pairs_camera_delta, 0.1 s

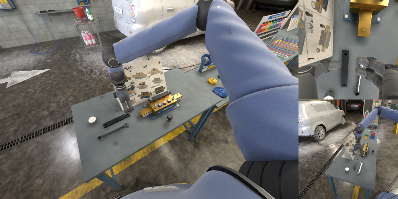R -157 58 772, 3 71 70, 52 59 -62, 38, tips 0 -31 159, 15 29 160, -15 29 160. Base. Head -15 46. Camera 696, 0 -69 -72

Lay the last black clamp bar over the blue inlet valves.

position x=-47 y=+24 z=-9 rotation rx=+0.0 ry=-0.2 rz=+0.2 grip=+1 thumb thumb_x=+0 thumb_y=+0 thumb_z=+0 index index_x=+0 index_y=-1 index_z=+0 middle middle_x=+0 middle_y=-1 middle_z=+0 | base forward=+0 left=+0 turn_left=+0.0
